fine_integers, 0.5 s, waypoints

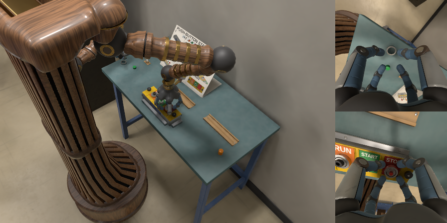R 394 -246 80, 0 -1 -100, -60 -80 1, 52, tips 0 -36 179, 36 0 179, 0 36 179, -36 0 179. L 482 314 88, 0 0 -100, 32 95 0, 56, tips 0 38 178, 38 0 178, 0 -38 179, -38 0 179. Base. Camera -389 -1063 1458, 43 45 -78, 73 -68 1
39449,-24567,7969,29760,-9837,47,5215,0,-3587,17860,3642,-42,17854,3,3587,17854,-3581,-31,17866,48187,31393,8796,5019,30987,32,5555,0,3764,17845,3813,-4,17842,-1,-3751,17858,-3784,30,17867,0,0,0

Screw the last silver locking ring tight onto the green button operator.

39432,-24628,7951,29734,-9911,59,4427,0,-3237,17860,3292,-42,17854,3,3237,17854,-3081,-31,17866,48234,31347,8826,5260,30957,-31,5563,0,3767,17841,3826,-1,17838,0,-3766,17854,-3797,31,17863,32,55,0
